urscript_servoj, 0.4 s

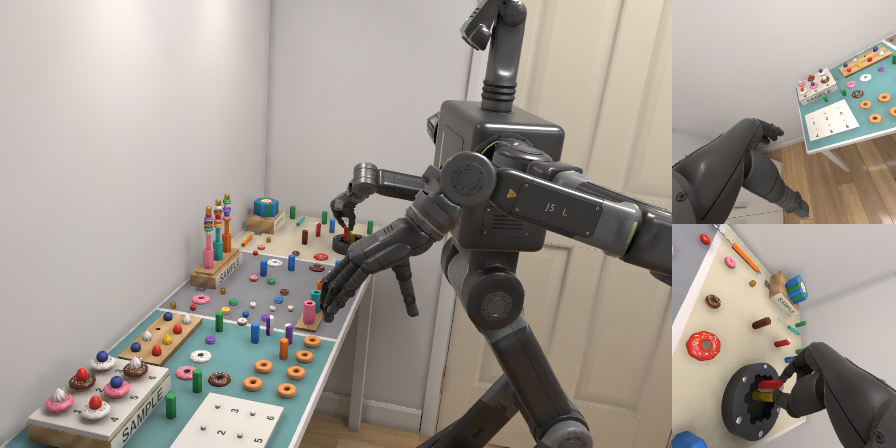R joints -35 36 27 126 2 -88 39, 200 -546 877, -29 -29 -91, 68 -73 1, 4, tips 15 34 124, 16 60 125, 7 45 63, -10 42 56, -22 41 51. L joints 94 116 -79 133 87 -67 19, 276 439 1113, 0 0 -100, -100 0 0, 96, tips 15 12 123, 21 -106 124, 4 -106 125, -13 -107 122, -28 -104 102. Torso joints 368. Base. Camera 409 1195 1503, -9 -94 -33, -99 7 7
servoj([-0.6127, 0.6285, 0.4777, 2.2031, 0.0300, -1.5358, 0.6765]) # right
rq_move(245) # right
set_thumb([0.015, 0.034, 0.124]) # right
set_index([0.016, 0.060, 0.125]) # right
set_middle([0.007, 0.045, 0.063]) # right
set_ring([-0.010, 0.042, 0.056]) # right
set_little([-0.022, 0.041, 0.051]) # right
servoj([1.6482, 2.0182, -1.3866, 2.3223, 1.5142, -1.1636, 0.3389]) # left
rq_move(0) # left
set_thumb([0.015, 0.012, 0.123]) # left
set_index([0.021, -0.106, 0.124]) # left
set_middle([0.004, -0.106, 0.125]) # left
set_ring([-0.013, -0.107, 0.122]) # left
set_little([-0.028, -0.104, 0.102]) # left
set_torso([0.368])
set_base([0.000, 0.000, 0.0000])

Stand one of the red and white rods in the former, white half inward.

servoj([-0.6147, 0.6042, 0.4455, 2.1617, -0.0069, -1.4809, 0.6921]) # right
rq_move(255) # right
set_thumb([0.016, 0.042, 0.122]) # right
set_index([0.017, 0.052, 0.123]) # right
set_ring([-0.010, 0.042, 0.057]) # right
set_little([-0.021, 0.041, 0.051]) # right
set_base([0.000, 0.000, 0.0001])
